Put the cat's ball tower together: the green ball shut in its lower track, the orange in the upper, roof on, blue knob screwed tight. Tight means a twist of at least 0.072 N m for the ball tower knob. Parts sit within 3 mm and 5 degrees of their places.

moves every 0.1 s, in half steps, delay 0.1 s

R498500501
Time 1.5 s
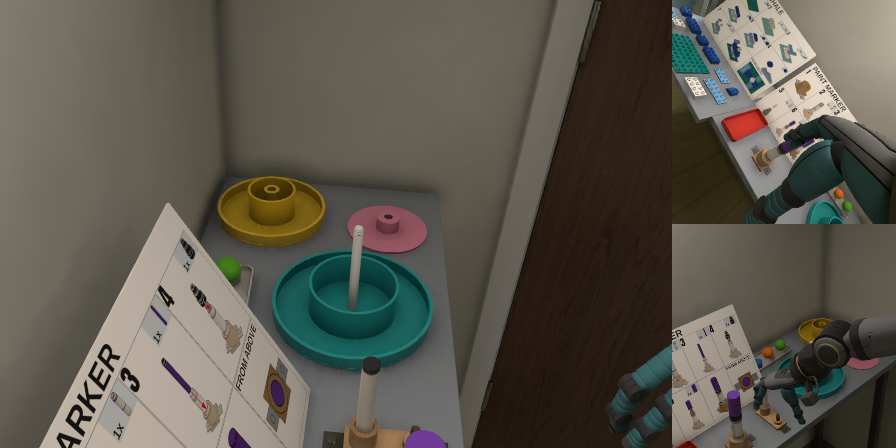C536 R566588317500600500403500477081t513490603i518589604m503590605e662514343

B502497497
B509490491
B518481482
B527471473
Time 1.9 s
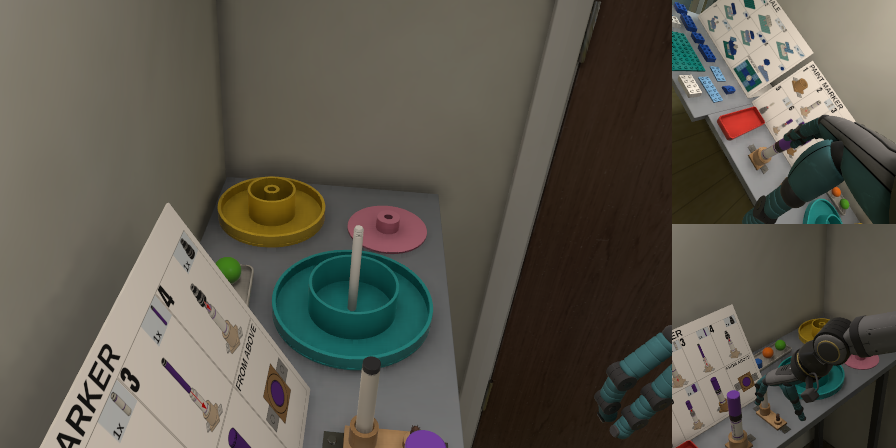C536 R562588322500600500402500479081t513490603i518589604m503590605e658514347

B533463466
B539457460
B542452456
B544450454
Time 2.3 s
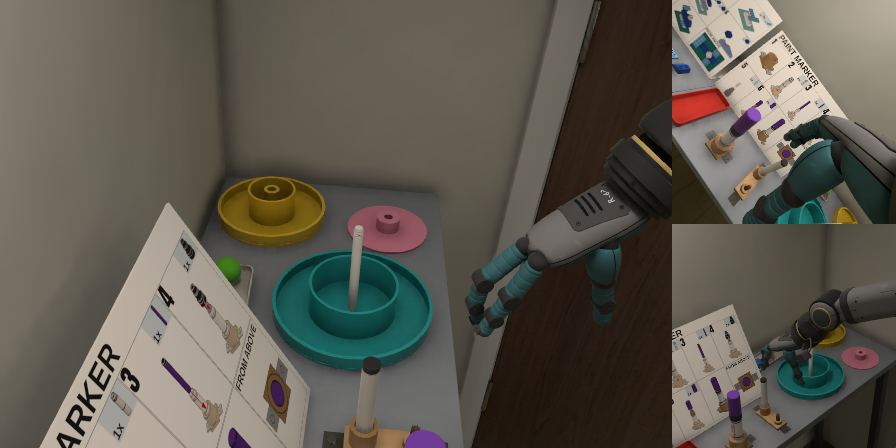C536 R544588344500600500401500489081t513490603i518589604m503590605e645514357

B543450455
B541453457
B537458461
B531466467
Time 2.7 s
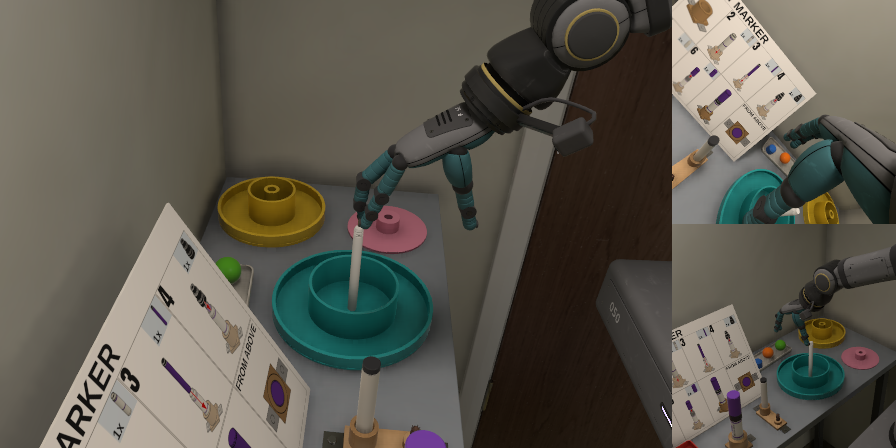C536 R523588376500600500400500501081t513490603i518589604m503590605e625514376

B524474476
B515484485
B506493493
hold
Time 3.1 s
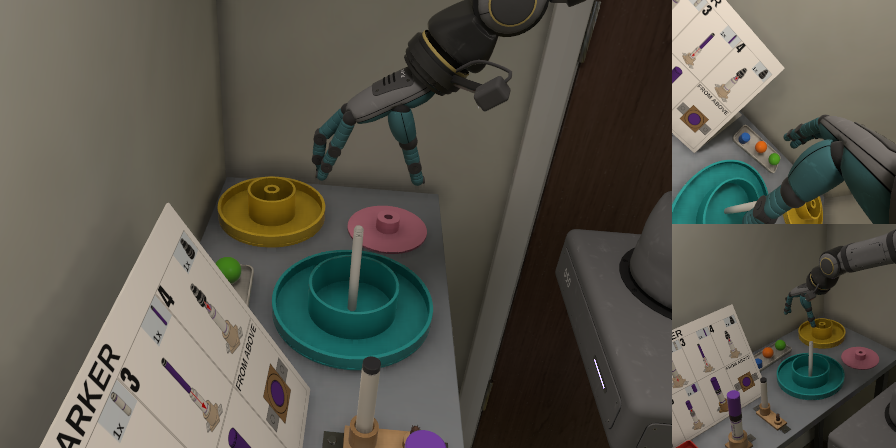C536 R515589393500600500400500507081t513490603i518589604m503590605e615514388

hold
hold
hold
hold
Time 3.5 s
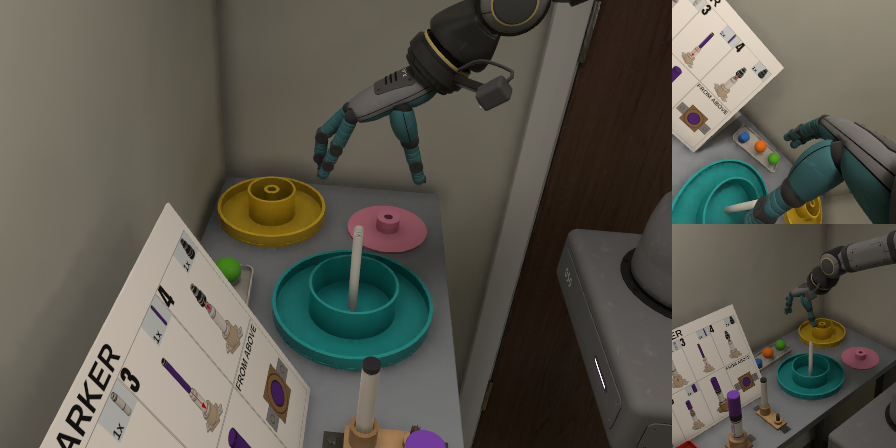C536 R515588393500600500400500508081t513490603i518589604m503590605e615514389

R496500502500498500500
R481508510500490500500t500506501i500494501m500494500
R461516522500478500500t500511501i500489501m500488500
R439526533500466500500t500511501i500488501m500488500
R423532543500456500500t500512500i500489500m500488500
